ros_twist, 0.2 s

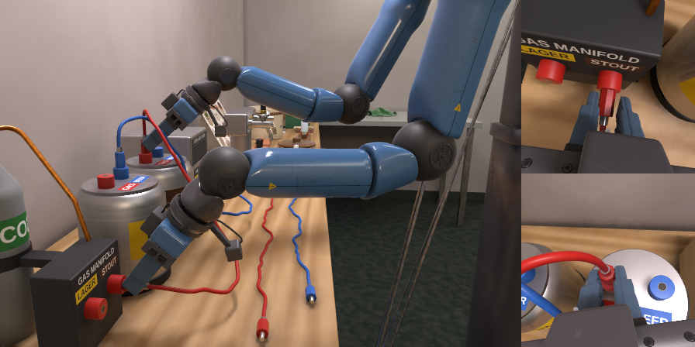R 681 32 237, 72 20 -67, 26 -96 0, 17. L 589 361 83, 63 0 -78, 0 -100 0, 23. Base. Camera 330 954 410, 11 -96 -25, -99 -11 0

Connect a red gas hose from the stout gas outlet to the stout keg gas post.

right_twist: {linear: {x: 0.000, y: 0.000, z: 0.000}, angular: {x: 0.00, y: 0.00, z: 0.00}}
right_gripper: {position: 0.000}
left_twist: {linear: {x: -0.010, y: -0.001, z: -0.001}, angular: {x: 0.00, y: 0.00, z: 0.00}}
left_gripper: {position: 0.023}
cmd_vel: {linear: {x: 0.000, y: 0.000}, angular: {z: 0.00}}
